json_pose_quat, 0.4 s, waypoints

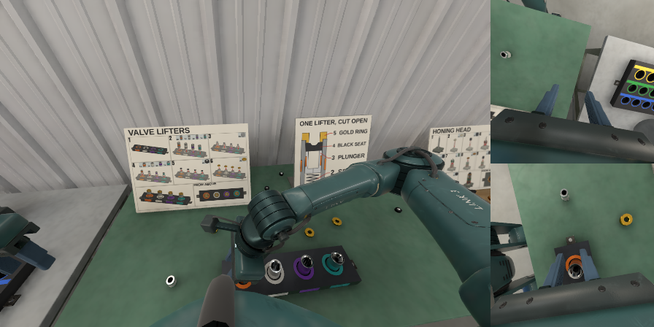R 268 4 91, 1 36 -93, 100 -3 0, 30. L 289 380 173, 0 0 -100, 0 100 0, 50. Base. Head -7 38. Camera 115 -11 510, 78 -10 -62, -12 -99 0
{"right": {"position": [0.268, 0.004, 0.091], "rotation": [0.126, -0.705, -0.686, -0.132], "gripper": 0.030}, "left": {"position": [0.289, 0.380, 0.173], "rotation": [0.002, 0.000, -1.000, -0.001], "gripper": 0.050}, "base": [0.000, 0.000, 0.000], "head": [-0.121, 0.663]}

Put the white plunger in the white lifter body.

{"right": {"position": [0.280, 0.158, 0.069], "rotation": [0.002, -0.765, -0.645, -0.001], "gripper": 0.042}, "left": {"rotation": [0.002, 0.000, -1.000, 0.000]}}
